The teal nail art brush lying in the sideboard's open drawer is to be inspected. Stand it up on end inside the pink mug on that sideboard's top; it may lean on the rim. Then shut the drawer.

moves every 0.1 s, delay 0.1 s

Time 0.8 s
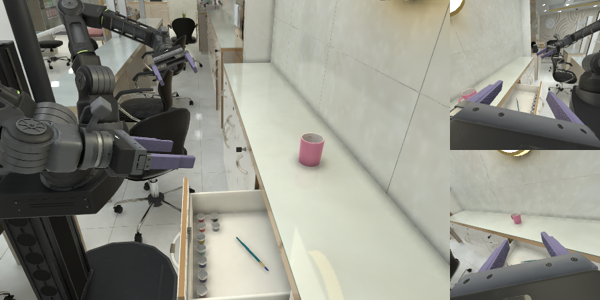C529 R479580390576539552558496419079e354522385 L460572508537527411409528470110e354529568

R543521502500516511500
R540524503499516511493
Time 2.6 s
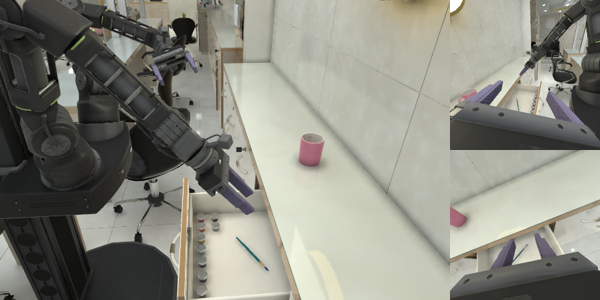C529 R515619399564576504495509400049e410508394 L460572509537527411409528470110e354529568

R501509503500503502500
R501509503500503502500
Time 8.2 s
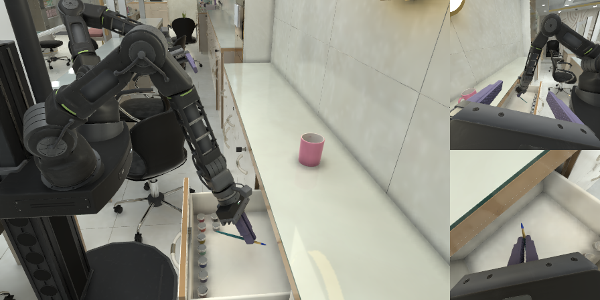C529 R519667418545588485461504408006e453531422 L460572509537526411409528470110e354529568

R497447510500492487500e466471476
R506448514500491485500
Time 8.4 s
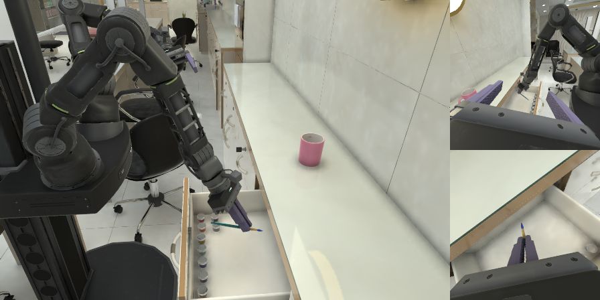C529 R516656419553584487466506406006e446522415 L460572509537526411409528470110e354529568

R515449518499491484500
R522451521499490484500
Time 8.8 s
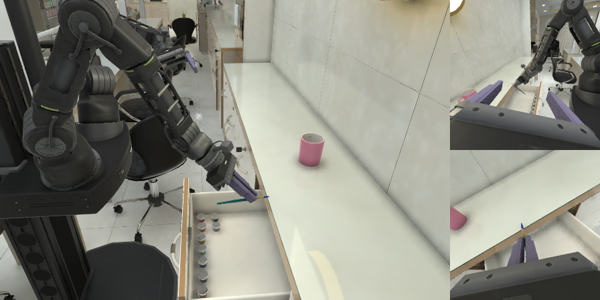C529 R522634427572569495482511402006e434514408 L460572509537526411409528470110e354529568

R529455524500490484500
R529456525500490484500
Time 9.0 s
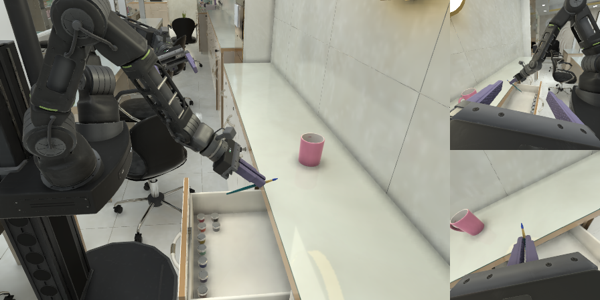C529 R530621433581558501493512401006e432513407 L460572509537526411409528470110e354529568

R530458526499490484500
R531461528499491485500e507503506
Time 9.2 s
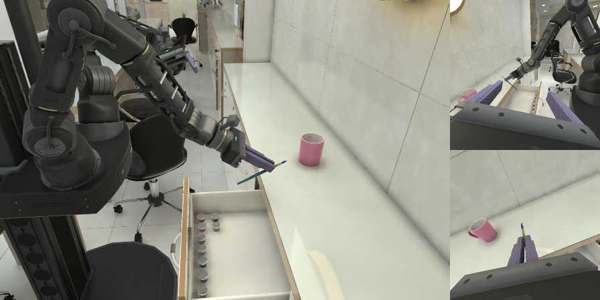C529 R535614438586551506499512401006e431513406 L460572509537527411409528470110e354529568

R532465532500491486500
R532468534500491486500e517510504
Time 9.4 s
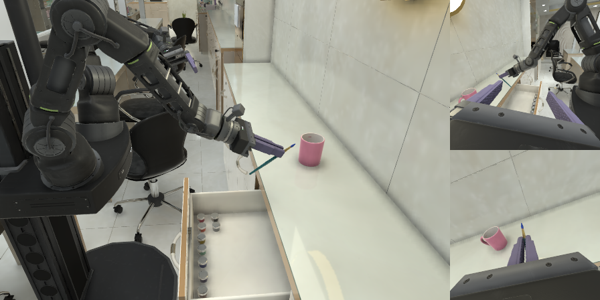C529 R542606444590541511508511401006e433514408 L460572509537527411409528470110e354529568

R533473535500492487500e522515504
R534477536500493487500e525519504
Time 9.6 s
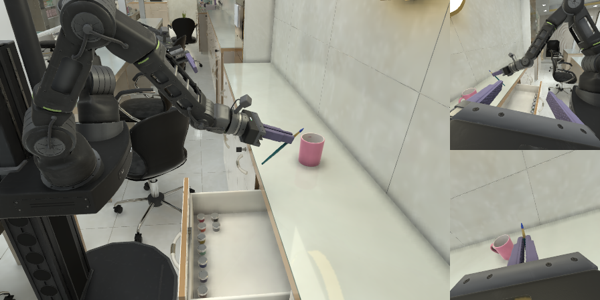C529 R549599451593532517515509402006e436516409 L460572509537527411409528470110e354529568

R534482539500493489500e528522507
R534485539500493490500e529525508
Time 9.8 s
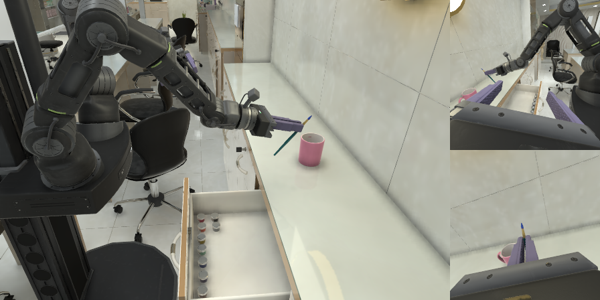C529 R559593462595521523522507403006e445522411 L460572509537527411409528470110e354529568

R533489540499494491500e529527512
R531493538500495492500e526528517
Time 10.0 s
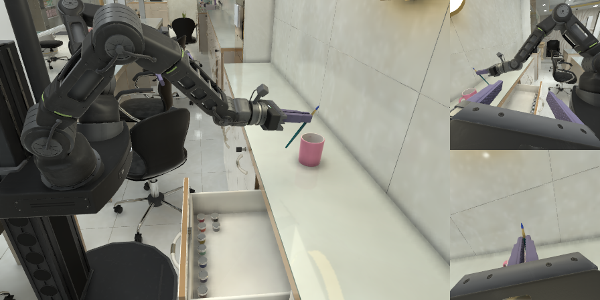C529 R565590468595516527527505404006e448525412 L460572509537527411409528470110e354529568

R527495534500496493500
R522496529500497494500e518525513
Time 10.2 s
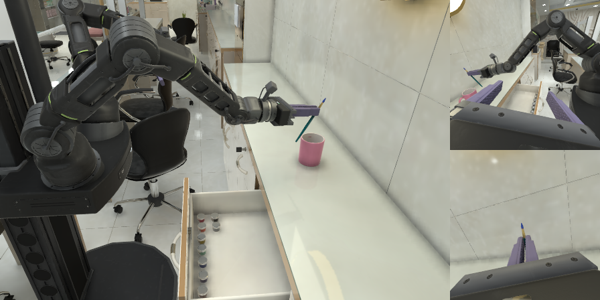C529 R574588479595509531531503405006e456533418 L460572509537527411409528470110e354529568

R516497521500497496500e515522505
R510499512500498497500e510516502
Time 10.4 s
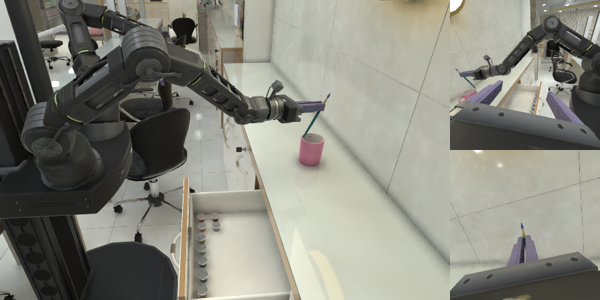C529 R578588484594506533533501406006e458536419 L460572509537527411409528470110e354529568

R504499505
hold
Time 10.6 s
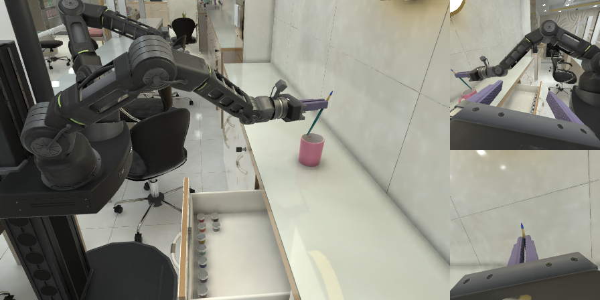C529 R581587487594504534534500406006e460540419 L460572509537527411409528470110e354529568

R499500499
hold
R500501499
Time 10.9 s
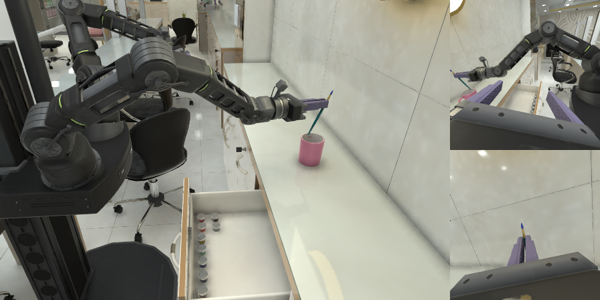C529 R581587488594504535535500406006e460540420 L460572509537526411409528470110e354529568

R500507499500500501500
R501515498
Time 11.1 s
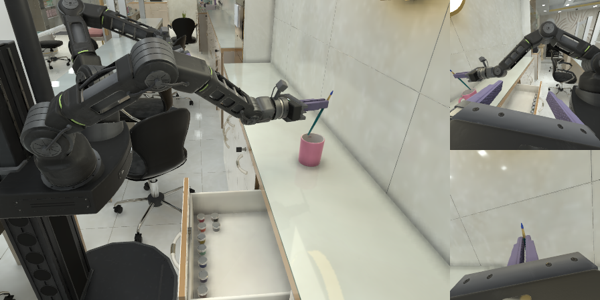C529 R581588488594504535535500406006e460540420 L460572509537526411409528470110e354529568

R501523498499500501500
R501530499499500501500
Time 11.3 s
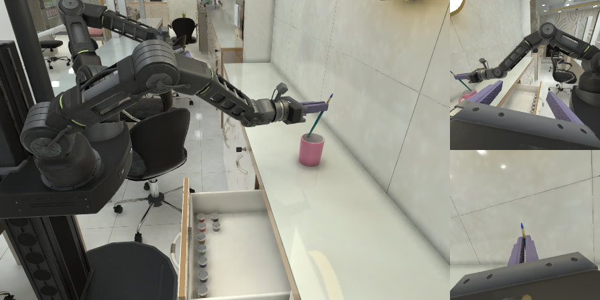C529 R581591487594505535535500406006e461542420 L460572509537526411409528470110e354529568

R500533499
R499532499
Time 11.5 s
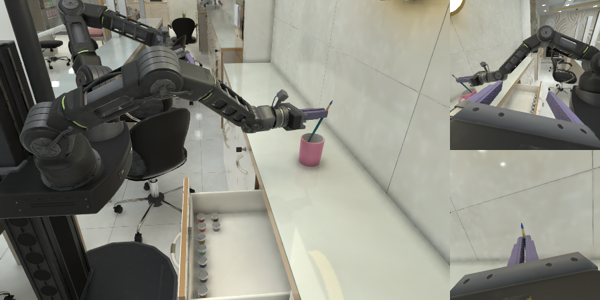C529 R582600487594506534535500406006e464548421 L460572509537527411409528470110e354529568

R499525499
R498519500e506516498
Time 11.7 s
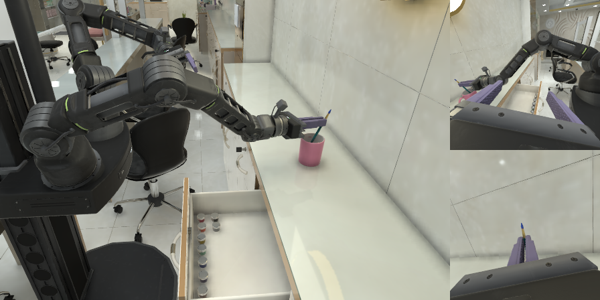C529 R582605487594506534534500406006e465551421 L460572509537527411409528470110e354529568

R498513499e505513497
R499509499500500500517e503509498
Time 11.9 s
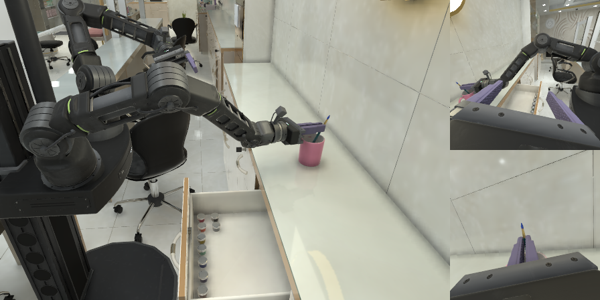C529 R582611487594506534534500406006e467555420 L460572509537527411409528470110e354529568

R499504499
R499501499
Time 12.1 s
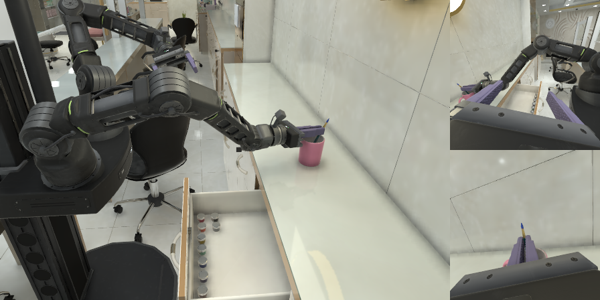C529 R582612487594506534534500406006e467556420 L460572509537527411409528470110e354529568

hold
hold
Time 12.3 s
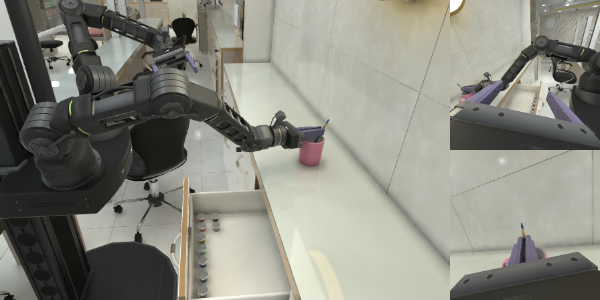C529 R582612487594506534534500406009e467556420 L460572509537526411409528470110e354529568

hold
hold
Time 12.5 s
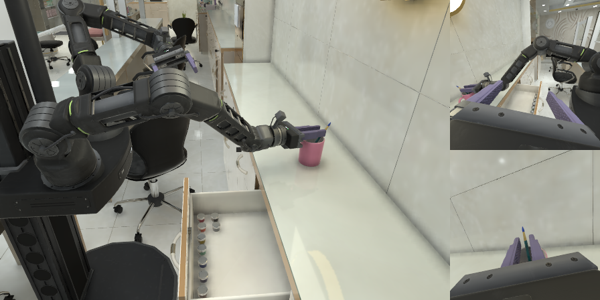C529 R582612487594506534534500406023e467556420 L460572509537526411409528470110e354529568

hold
R491496496 L503505492503500500491
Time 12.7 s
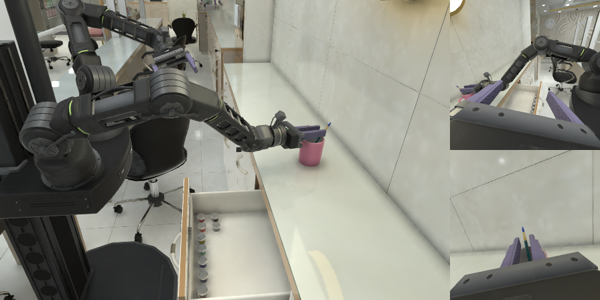C529 R582612487594506534534500406023e467556420 L460572509537526411409528470110e354529568

R481491492 L509511484506500500471
R472485484500501500500 L514518474510499501500
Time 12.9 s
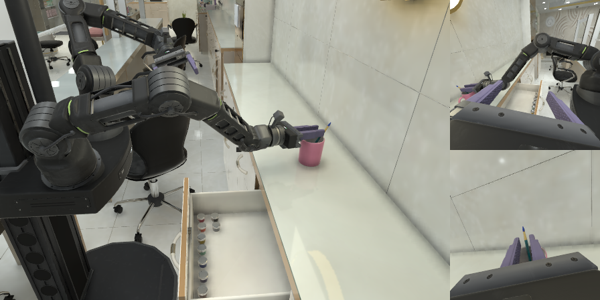C529 R579612487594506534534500406023e467555419 L462574507537529412409529471110e355528568

R466482478500502500506 L519524468513499501460
R467480467500504500500 L521527463514499500460
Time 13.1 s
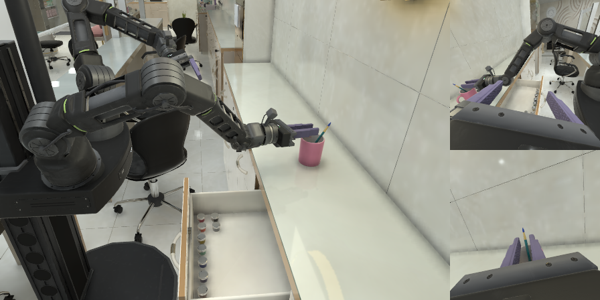C529 R573608483594506534534500406023e465550416 L465578501537536415409530473105e359525567

R474481457500506500513 L522530461515498500460
R484483450500508499500e482475480 L521532461517498500460
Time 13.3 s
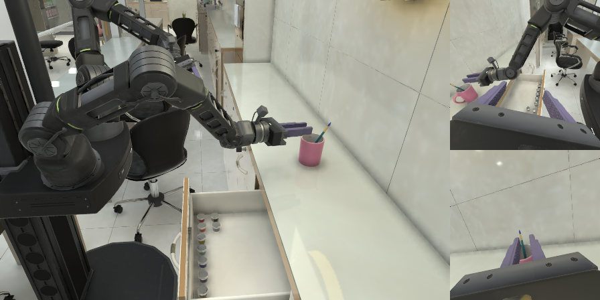C529 R566604475595507530530500405025e461543411 L470585492537545419409533477087e367520565

R493485445500509499513e483480483 L519533461517498501460
R497486443501510500500 L514534461517498501460
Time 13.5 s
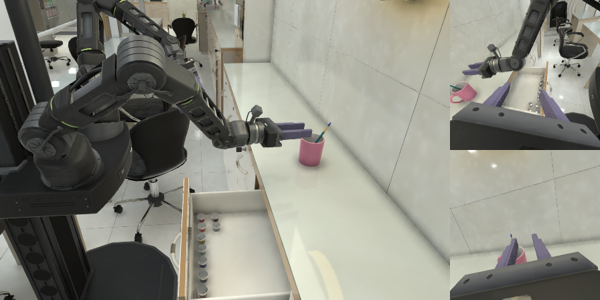C529 R563601464597506525525500403041e457537406 L475592484537556426409535480069e377515560

R498486443501511500507 L509536462518498500460
R498486443500511500500 L501538464518498500460
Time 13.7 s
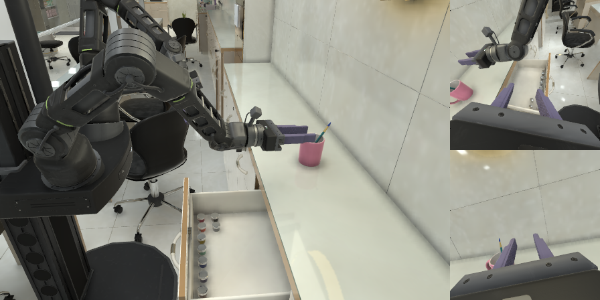C529 R562597449599506515515501401050e451532400 L478602473538567436408537485046e389507545

R498487443499511500507 L493539466517498500460
R498487444500511500500 L484540469516498500463e518491447
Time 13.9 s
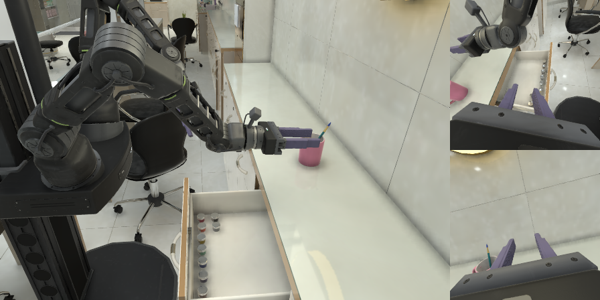C529 R562596439599506509509500400054e450530399 L478608467538573444408538488033e393506540

R498487445500511499507 L477539473515499500500
R497487446500510499500 L470538477515499500500
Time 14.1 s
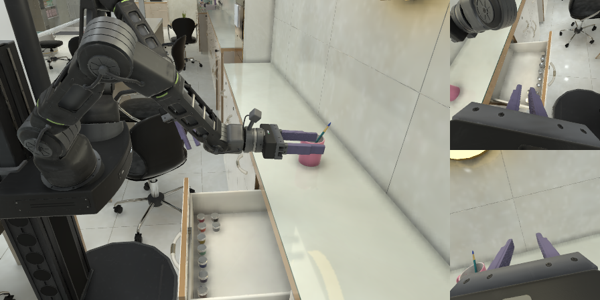C529 R562593427600506501501500400061e446527395 L474617461538580453408539492015e397504528

R497487447500510500504 L466537480514499500500
R497488453500509500500 L466538482513499500500
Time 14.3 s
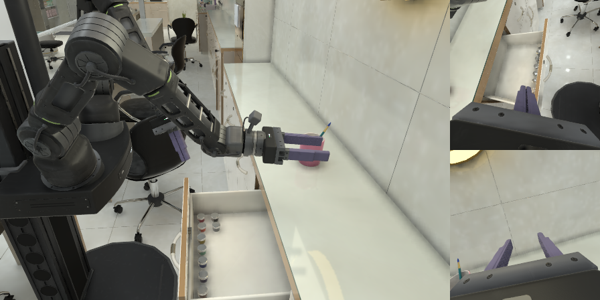C529 R561590415600506494494500400068e443525393 L467626456538585463408540496000e398503517

R497490462500507500500 L470540484513499501500
R498493473500506500500 L476544487513499501500
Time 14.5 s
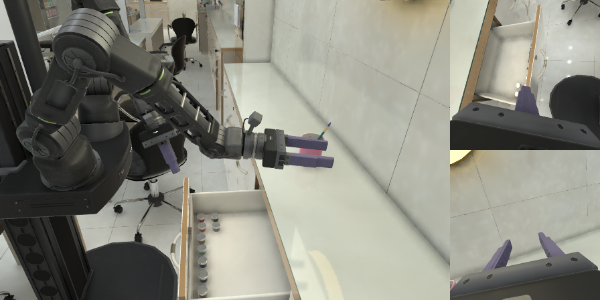C529 R561588405599506488488500401068e439524391 L460635452538588472408540499000e398504505

R498495482500504500500 L482547490513499500500
R499497491 L492550496512499501500
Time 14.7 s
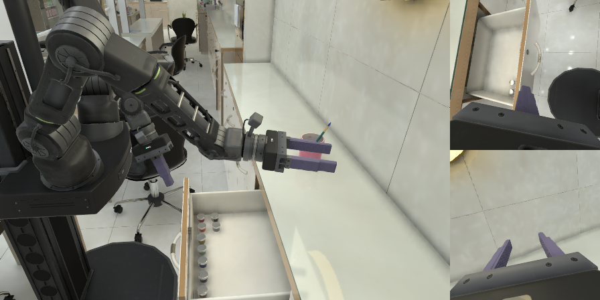C529 R561587400599506484484501401068e438523390 L456645449538591481408539502000e396508490

R499497498499501500503 L501549501510500501500
L508541503508500501500
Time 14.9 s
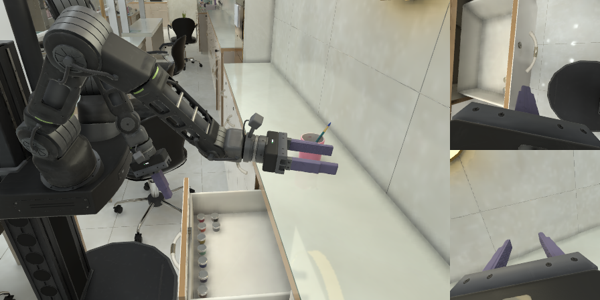C529 R560587398598506483483501401068e437523389 L455656448538592490408538505000e395515475

L513530504506500500500
L515515502503500500500
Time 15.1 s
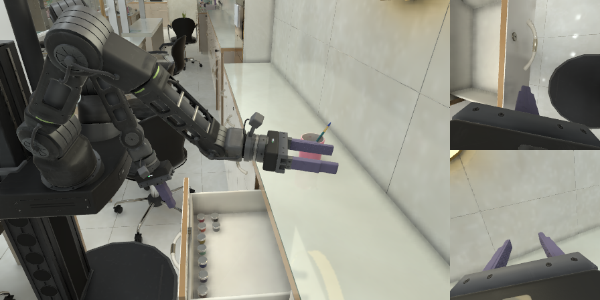C529 R561587399598506483483500401068e437522390 L457665449537593496408538508000e400523467

L518504502
R499499501 L521499502
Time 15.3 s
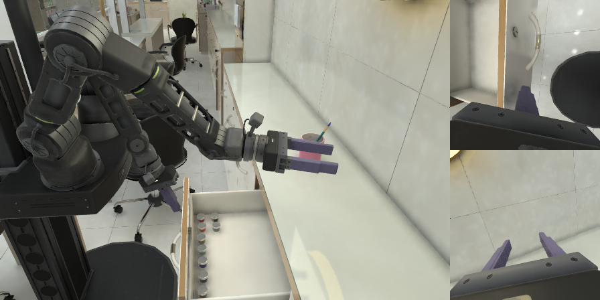C529 R561586398598506483483500402071e437522390 L462668449537593497408537508000e401528462

L524499504
L536499504
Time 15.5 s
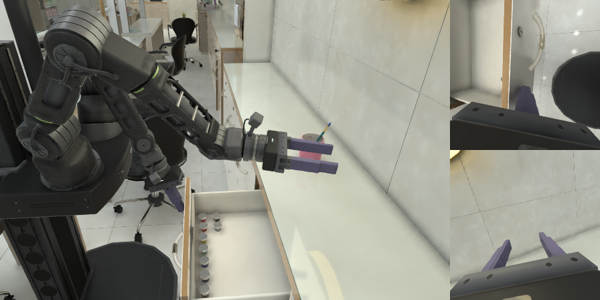C529 R560586398598506483483500402071e437522390 L466668450537593497407537508000e402529462

L545498505
L551498506
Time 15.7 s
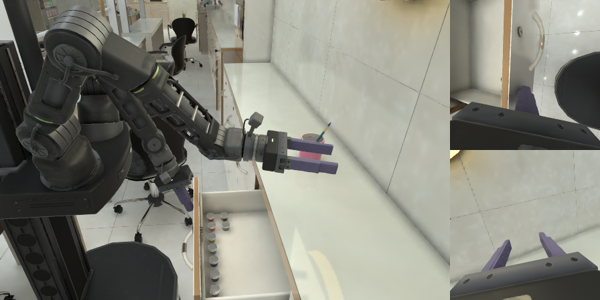C529 R560586398598506483483500402071e437523390 L474668450536593497407537508000e405531460

L553498506
L554498506
